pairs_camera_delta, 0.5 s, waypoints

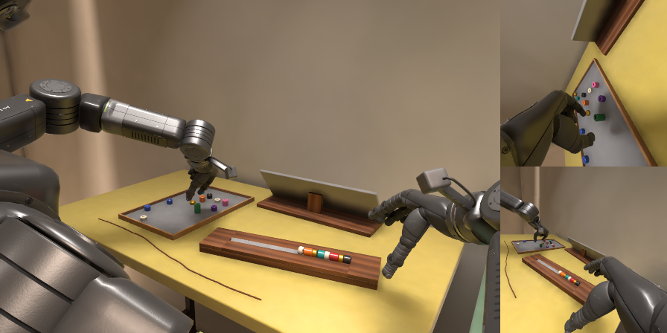R 212 119 588, -45 69 57, 12 -58 80, 96, tips 15 -12 123, 21 106 124, 4 106 125, -13 107 122, -28 104 102. L -148 73 998, -45 77 45, -44 25 -86, 22, tips 15 -21 125, 16 -72 126, 6 -44 74, -10 -40 66, -22 -39 59. Base. Camera 407, 0 -96 -27

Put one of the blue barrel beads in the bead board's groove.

R: position x=+0 y=+0 z=+0 | L: position x=-82 y=+2 z=+82 rotation rx=+9.6 ry=-4.0 rz=+19.0 grip=+1 thumb thumb_x=+0 thumb_y=+0 thumb_z=+0 index index_x=+0 index_y=+0 index_z=+0 middle middle_x=+0 middle_y=+0 middle_z=+0 ring ring_x=+0 ring_y=+0 ring_z=+0 little little_x=+1 little_y=+0 little_z=+0 | base forward=+0 left=+0 turn_left=+0.0
